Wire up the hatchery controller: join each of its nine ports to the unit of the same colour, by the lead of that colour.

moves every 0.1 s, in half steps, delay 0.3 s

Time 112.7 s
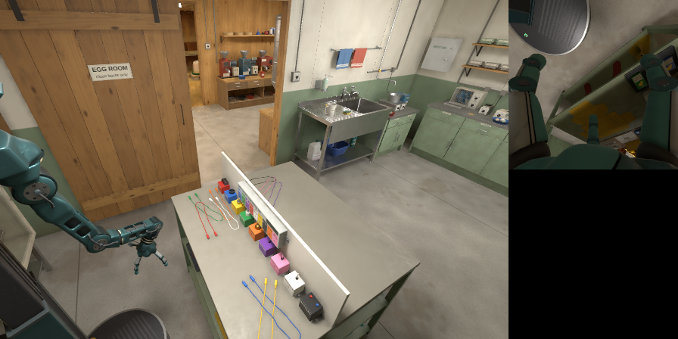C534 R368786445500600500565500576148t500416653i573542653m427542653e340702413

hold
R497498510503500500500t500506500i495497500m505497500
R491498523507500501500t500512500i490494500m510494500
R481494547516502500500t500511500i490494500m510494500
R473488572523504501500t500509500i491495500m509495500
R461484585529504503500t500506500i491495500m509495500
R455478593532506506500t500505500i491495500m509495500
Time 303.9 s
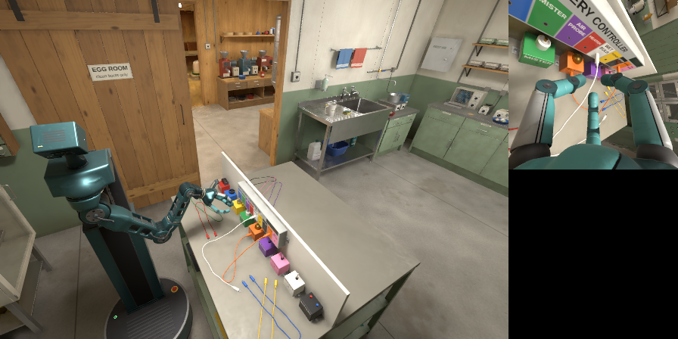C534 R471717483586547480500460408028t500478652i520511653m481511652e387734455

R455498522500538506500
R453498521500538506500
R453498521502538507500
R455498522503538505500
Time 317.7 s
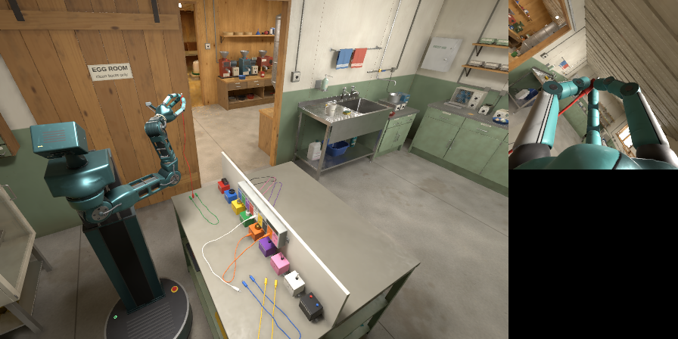C534 R411592541547458578564455437009t500485652i508505650m488507652e399674490

Rm502496498
Rm502496498
Rm502496498
Rm502496498
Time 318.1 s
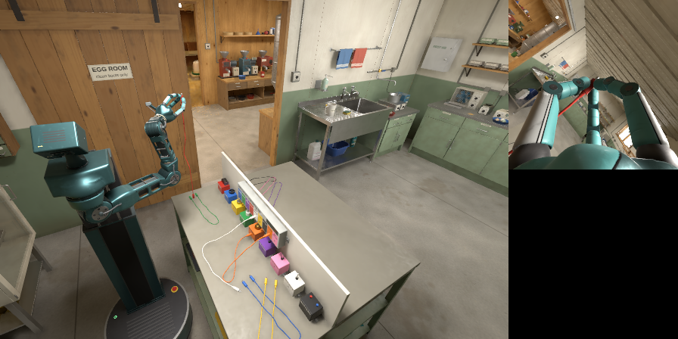C534 R411592541547458578564455437009t500485652i508505650m488507652e399674490

Rm502496499
Rm502496499
Rm502496499
Rm502496498
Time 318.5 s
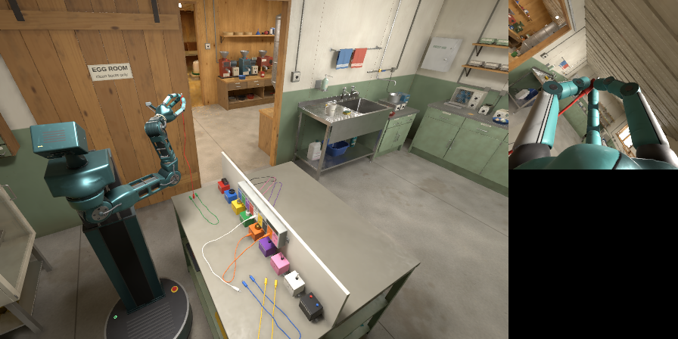C534 R411592541547458578564455437009t500485652i508505650m488507652e399674490

Rm502496498
Rm502496498
Rm502496498
Rm502496499
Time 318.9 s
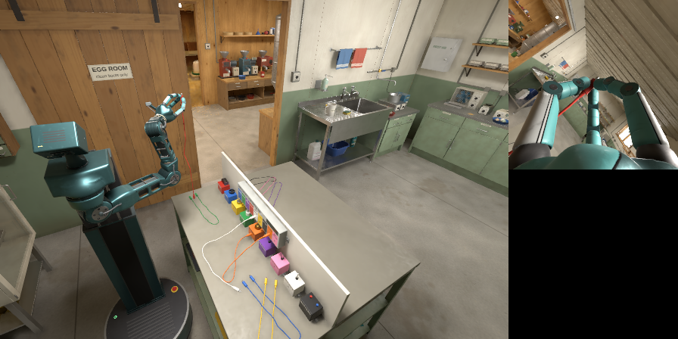C534 R411592541547458578564455437009t500485652i508505650m488507652e399674490

Rm502496499
Rm502496499
Rm502496498
Rm502496498
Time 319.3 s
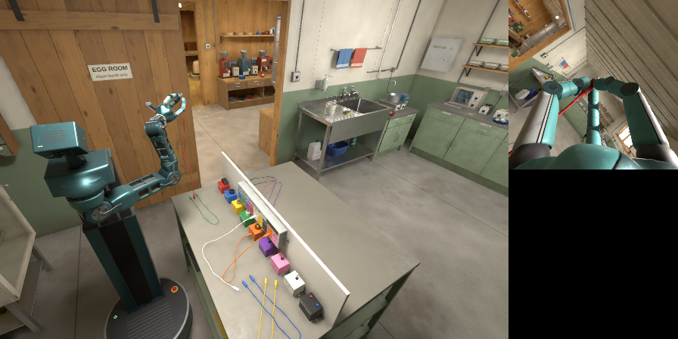C534 R411592541547458578564455437009t500485652i508505650m488507652e399674490

Rm502496498
Rm502496498
R501500498m502496499
R507492485501500498500m502496499
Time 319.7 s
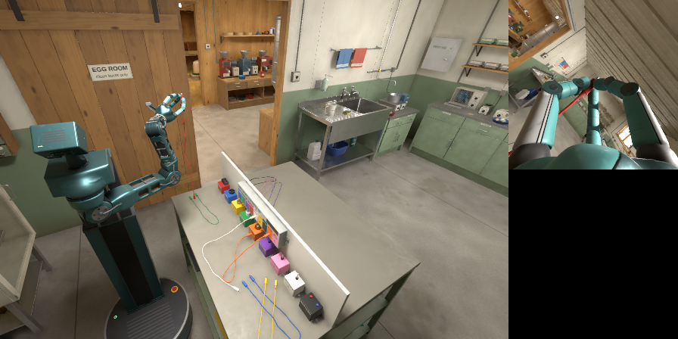C534 R411592541547458578564455437009t500485652i508505650m488507652e399674490

R517482467504500498500m502496499
R531470442507500495500m502496498
R544462424508500494500m502496498
R548456412511500493500m502496498
